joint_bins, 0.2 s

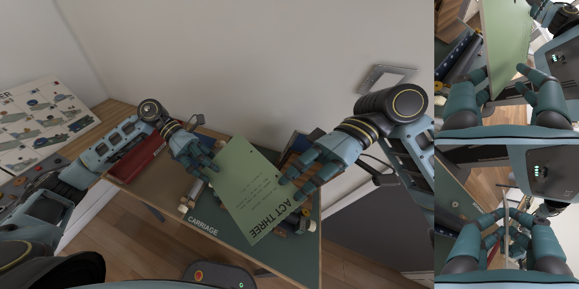R joints 48 48 -28 119 132 -101 -57, 292 -113 310, -54 63 -56, -39 40 83, 0, tips 19 -7 130, 19 8 131, -19 7 130, -19 -7 130. L joints 40 47 -36 113 -54 85 -105, 341 61 252, -45 -80 -39, -73 7 68, 30, tips 19 23 131, 19 -23 131, -19 -23 131, -19 23 131. Torso joints 687. Base. Camera 132 13 586, 67 11 -74, 16 -99 0

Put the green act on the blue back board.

128 128 128 128 128 128 128 0 128 128 128 128 128 128 128 128 128 128 128 128 128 128 128 128 128 128 128 41 128 116 128 128 133 129 128 133 129 128 121 129 128 128 128 128
